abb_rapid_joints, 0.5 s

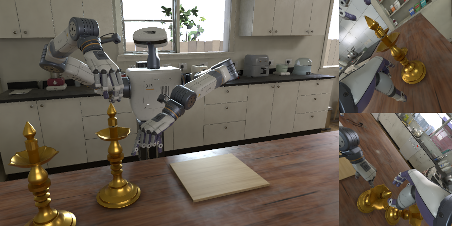R joints -44 133 66 79 115 -69 4, 608 -268 351, 0 0 -100, 90 43 0, 44, tips 15 18 125, 23 76 125, 6 76 125, -10 40 66, -22 39 60. L joints 108 5 -111 70 133 -32 -21, 607 -163 153, 4 -21 -98, -35 91 -21, 64, tips 15 8 124, 15 -100 126, 7 -43 74, -10 -40 66, -21 -39 60. Torso joints 667. Base. Camera 1337 -302 505, -92 28 -29, 29 96 -2
T_ROB_R: MoveAbsJ [-44.4,132.9,66.1,79.3,114.8,-69.3,4.0], vmax, fine, tool0;
T_ROB_R: g_MoveTo 43.6;
T_ROB_R: Set_thumb [15.3,17.6,124.7];
T_ROB_R: Set_index [23.4,76.3,125.1];
T_ROB_R: Set_middle [6.0,76.0,125.4];
T_ROB_R: Set_ring [-10.0,40.2,66.1];
T_ROB_R: Set_little [-21.7,39.4,59.7];
T_ROB_L: MoveAbsJ [107.8,5.4,-111.4,69.5,132.6,-31.7,-21.4], vmax, fine, tool0;
T_ROB_L: g_MoveTo 64.2;
T_ROB_L: Set_thumb [15.1,7.7,124.3];
T_ROB_L: Set_index [14.8,-99.8,125.6];
T_ROB_L: Set_middle [6.6,-43.2,74.0];
T_ROB_L: Set_ring [-10.0,-39.8,66.1];
T_ROB_L: Set_little [-21.3,-38.6,59.9];
Set_torso [666.8];
Set_base [0.0,0.0,0.0];

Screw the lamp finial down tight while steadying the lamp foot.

T_ROB_R: MoveAbsJ [-44.5,132.9,66.0,79.4,114.8,-69.3,4.0], vmax, fine, tool0;
T_ROB_R: g_MoveTo 44.1;
T_ROB_R: Set_thumb [15.4,17.3,124.7];
T_ROB_R: Set_index [23.4,76.5,125.1];
T_ROB_R: Set_middle [6.0,76.2,125.4];
T_ROB_R: Set_ring [-10.1,40.9,66.0];
T_ROB_R: Set_little [-21.2,39.6,59.0];
T_ROB_L: MoveAbsJ [96.0,1.2,-105.9,54.5,134.5,-34.2,-12.7], vmax, fine, tool0;
T_ROB_L: g_MoveTo 64.1;
T_ROB_L: Set_thumb [15.2,7.5,124.2];
T_ROB_L: Set_index [14.8,-101.1,125.5];
T_ROB_L: Set_middle [6.6,-43.5,73.3];
T_ROB_L: Set_ring [-10.1,-40.2,65.5];
T_ROB_L: Set_little [-21.1,-38.6,60.0];
